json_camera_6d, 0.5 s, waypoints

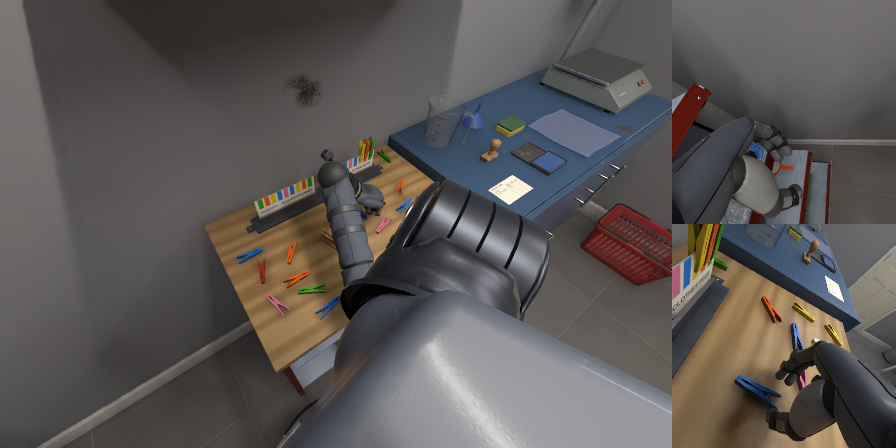R 83 -38 829, -3 56 83, 94 -27 21, 37, tips 15 21 124, 24 72 126, 7 73 126, -10 40 66, -21 39 60. L -610 365 288, 0 62 79, 93 28 -22, 36, tips 15 -21 124, 24 -72 125, 6 -73 125, -10 -40 66, -21 -39 60. Base. Head -58 52. Camera 663, 0 -62 -79
{"right": {"position": [0.083, -0.038, 0.829], "rotation": [-0.342, -0.781, 0.523, 0.939, -0.269, 0.212], "gripper": 0.037, "thumb": [0.015, 0.021, 0.124], "index": [0.024, 0.072, 0.126], "middle": [0.007, 0.073, 0.126], "ring": [-0.010, 0.040, 0.066], "little": [-0.021, 0.039, 0.060]}, "left": {"position": [-0.610, 0.365, 0.288], "rotation": [0.355, -0.736, 0.577, 0.935, 0.280, -0.218], "gripper": 0.036, "thumb": [0.015, -0.021, 0.124], "index": [0.024, -0.072, 0.125], "middle": [0.006, -0.073, 0.125], "ring": [-0.010, -0.040, 0.066], "little": [-0.021, -0.039, 0.060]}, "base": [0.000, 0.000, 0.000], "head": [-1.015, 0.903]}

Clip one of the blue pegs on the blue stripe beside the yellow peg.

{"right": {"position": [0.082, -0.027, 0.842], "rotation": [-0.345, -0.779, 0.524, 0.938, -0.273, 0.213], "gripper": 0.025, "thumb": [0.015, 0.026, 0.124], "index": [0.024, 0.066, 0.126], "middle": [0.007, 0.066, 0.126], "ring": [-0.010, 0.040, 0.066], "little": [-0.021, 0.039, 0.060]}, "left": {"position": [-0.610, 0.365, 0.288], "rotation": [0.355, -0.736, 0.577, 0.935, 0.280, -0.218], "gripper": 0.036, "thumb": [0.015, -0.021, 0.124], "index": [0.024, -0.072, 0.125], "middle": [0.006, -0.073, 0.125], "ring": [-0.010, -0.041, 0.066], "little": [-0.021, -0.040, 0.060]}, "base": [0.000, 0.000, 0.000], "head": [-1.015, 0.903]}
